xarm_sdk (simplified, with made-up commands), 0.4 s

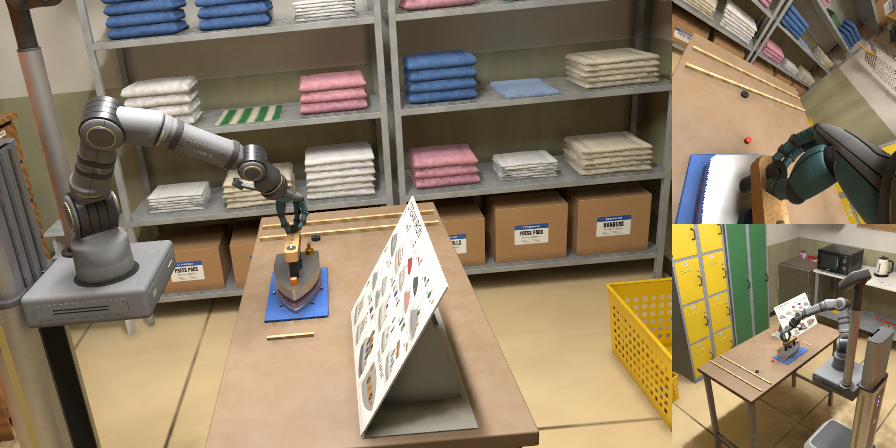R 505 55 153, -1 0 -100, 71 71 -1, 19, tips 11 22 104, 20 53 105, 6 55 105. Base. Camera 641 -1437 728, -2 93 -36, 100 -1 -9
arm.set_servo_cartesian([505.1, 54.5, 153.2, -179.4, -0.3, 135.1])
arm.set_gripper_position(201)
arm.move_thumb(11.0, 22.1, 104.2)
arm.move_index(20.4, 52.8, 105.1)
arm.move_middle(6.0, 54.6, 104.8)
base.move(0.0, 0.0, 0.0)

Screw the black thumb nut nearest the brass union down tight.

arm.set_servo_cartesian([504.6, 53.3, 153.1, -179.8, 0.1, 94.3])
arm.set_gripper_position(45)
arm.move_thumb(15.0, 37.1, 100.1)
arm.move_index(19.4, 47.8, 103.1)
arm.move_middle(5.5, 48.1, 102.3)
base.move(-0.1, -0.1, 0.0)
